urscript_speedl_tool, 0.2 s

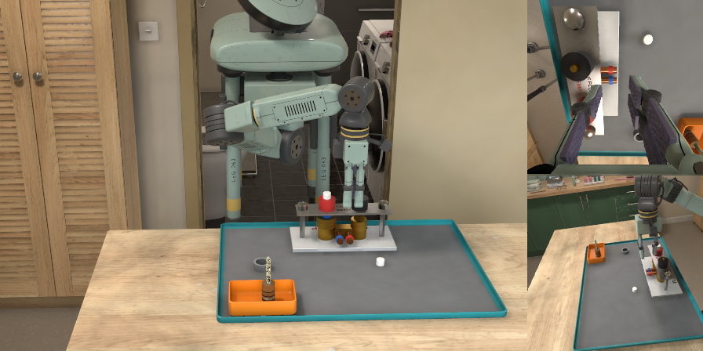R 203 728 1636, 0 100 1, 3 1 -100, 36. Base. Camera 879, 0 38 92, 100 0 0

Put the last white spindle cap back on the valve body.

speedl(in_tool([0.121, 0.126, 0.104, 0.00, 0.00, 0.00]), a=5)
rq_move(180)
set_base([0.000, 0.000, 0.00])
